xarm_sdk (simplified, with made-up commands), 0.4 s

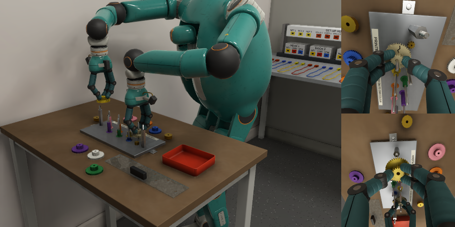R 494 44 137, -1 0 -100, -91 -41 1, 10, tips 0 -16 145, 12 12 147, -12 11 146. L 418 213 56, 0 0 -100, 91 41 0, 10, tips 0 14 146, 12 -13 146, -12 -12 146. Base. Camera 741 1223 506, -38 -86 -35, -92 40 0
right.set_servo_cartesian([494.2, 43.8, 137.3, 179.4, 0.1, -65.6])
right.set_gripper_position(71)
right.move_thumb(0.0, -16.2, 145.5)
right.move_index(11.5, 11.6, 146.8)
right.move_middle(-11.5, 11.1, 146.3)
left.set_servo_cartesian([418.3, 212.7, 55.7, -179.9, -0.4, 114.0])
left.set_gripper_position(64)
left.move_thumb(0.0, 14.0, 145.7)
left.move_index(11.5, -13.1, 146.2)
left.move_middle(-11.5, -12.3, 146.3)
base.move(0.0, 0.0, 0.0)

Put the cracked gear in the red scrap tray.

right.set_servo_cartesian([493.9, 43.7, 137.5, 179.4, 0.1, -65.6])
right.set_gripper_position(0)
right.move_thumb(0.0, -8.6, 142.4)
right.move_index(11.5, 3.8, 143.9)
right.move_middle(-11.5, 5.6, 144.4)
left.set_servo_cartesian([418.0, 213.9, 111.8, -179.8, -0.4, 114.0])
left.set_gripper_position(0)
left.move_thumb(0.0, 5.0, 142.7)
left.move_index(11.5, -7.4, 144.4)
left.move_middle(-11.5, -6.6, 144.5)
base.move(0.0, -0.1, 0.0)
